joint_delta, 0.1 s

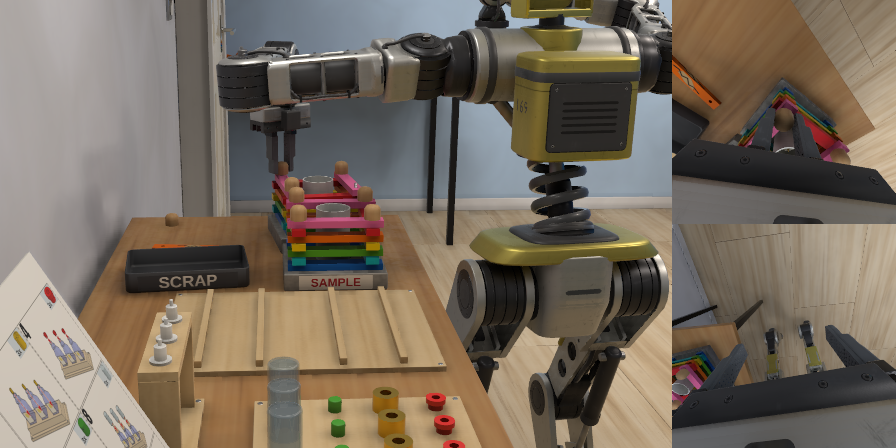R joints 104 20 -85 98 -76 97 -101, 402 -31 243, 0 0 -100, 0 -100 0, 110. L joints 113 100 -112 122 87 -92 50, 296 426 125, 0 0 -100, 46 -89 0, 25. Torso joints 376. Base. Camera -1422 656 509, 94 -19 -28, -19 -98 1

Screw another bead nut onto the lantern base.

R500499500499500500500500 L515501485500497498240475 B500500500
